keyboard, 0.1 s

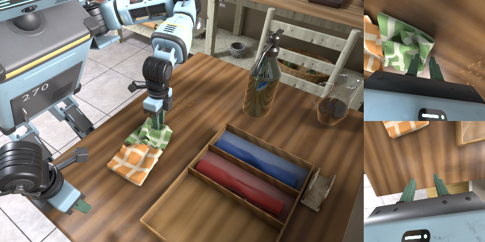R -249 585 315, 15 97 21, 81 0 -59, 45. L -83 665 653, -5 100 -9, 42 10 90, 26. Base. Camera 1446, 0 71 71, 100 0 0

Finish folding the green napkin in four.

L> r1
